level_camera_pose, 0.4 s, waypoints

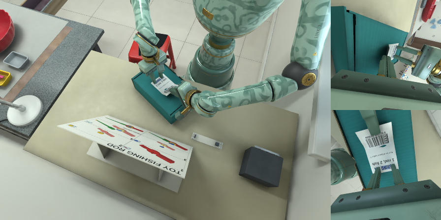R -64 699 463, 11 98 -13, -74 -1 -67, 30. L 3 691 390, -56 59 58, -39 -81 44, 0. Base. Camera 1581, -4 92 40, 100 4 0
R484675366511598487426499433030 L501673347444559558461419544000 B500500500

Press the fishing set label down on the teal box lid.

R484675366511598487426500433030 L501672347445559558461420544012 B500500499
